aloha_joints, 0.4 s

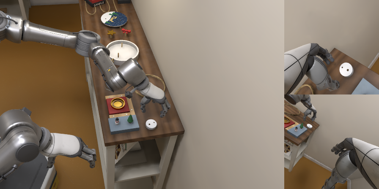R joints 63 77 -35 110 -97 78 -152, 571 -255 203, 0 0 -100, 94 34 0, 104, tips 9 -10 133, 25 112 135, 7 113 135, -11 113 131. L joints 67 32 -52 85 39 -84 60, 793 109 60, -1 0 -100, -100 -5 1, 61, tips 12 -13 134, 26 -89 136, 7 -90 135, -11 -44 71. Torso joints 618. Camera 793 -674 995, -5 68 -73, 98 16 8
[1.161, 0.567, -0.914, 1.488, 0.688, -1.458, 1.051, 0.59, 0.012, -0.013, 0.134, 0.026, -0.089, 0.136, 0.007, -0.090, 0.135, -0.011, -0.044, 0.071, 1.098, 1.337, -0.608, 1.918, -1.698, 1.367, -2.656, 1.00, 0.009, -0.010, 0.133, 0.025, 0.112, 0.135, 0.007, 0.113, 0.135, -0.011, 0.113, 0.131, 0.618]

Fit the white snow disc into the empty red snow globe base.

[1.184, 0.505, -0.932, 1.443, 0.665, -1.463, 1.073, 0.59, 0.012, -0.012, 0.134, 0.026, -0.089, 0.136, 0.007, -0.090, 0.135, -0.011, -0.044, 0.071, 1.098, 1.337, -0.607, 1.918, -1.698, 1.368, -2.656, 1.00, 0.009, -0.010, 0.133, 0.025, 0.112, 0.135, 0.007, 0.113, 0.135, -0.011, 0.113, 0.131, 0.618]
